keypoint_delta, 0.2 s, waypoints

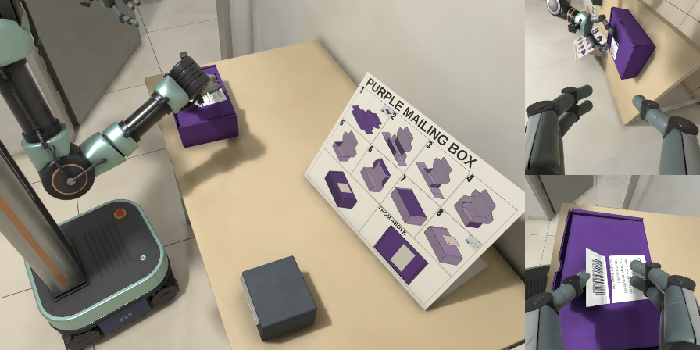R -179 716 916, -7 70 71, 93 -21 31, 51, tips 0 -38 144, 12 31 147, -12 31 146. L -386 628 1172, 80 31 -52, -21 94 25, 53, tips 0 35 146, 12 -34 146, -12 -34 147. Base. Camera 1623, -1 76 65, 100 1 0

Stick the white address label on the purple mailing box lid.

R510502505470496488493511496t500488499i500503500m500504501 L500500500500495499498504501i500500500m500500500 B500500500
